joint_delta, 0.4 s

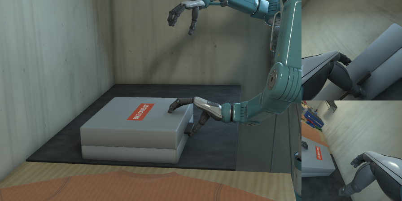R joints 50 42 -37 100 81 -53 -21, 538 -131 334, 24 37 -90, 50 74 44, 80, tips 15 0 125, 21 94 126, 4 95 125. L joints 0 36 -58 96 -82 -71 118, 399 244 74, 78 18 -60, -59 -14 -80, 87, tips 15 6 124, 21 -96 126, 4 -96 126. Torso joints 414. Base. Camera -146 1637 540, 41 -88 -25, -91 -42 -3

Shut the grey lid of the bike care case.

R500500500500500500500501t500500500i500501500m499500500 L498504503511512505489482t500496500i500503500m501503500 B500500500
